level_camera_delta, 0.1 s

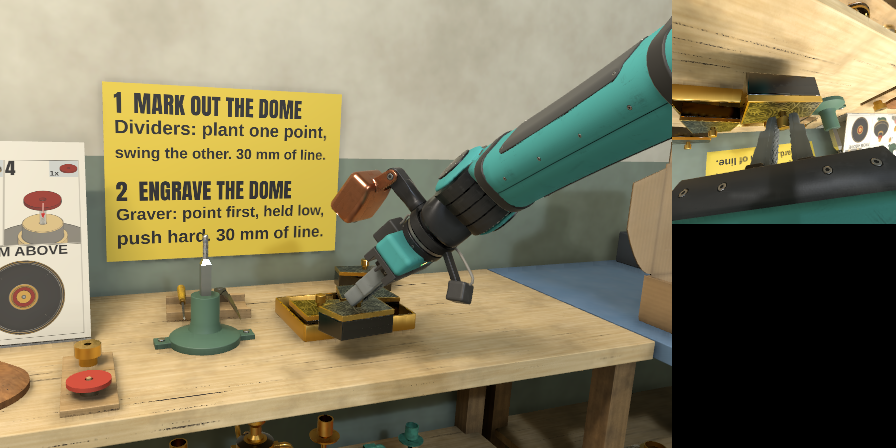R 44 249 800, -58 71 39, -56 0 -83, 15. Camera 338, 1 19 98, 100 -5 0

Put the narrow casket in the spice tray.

R479461545500510501485
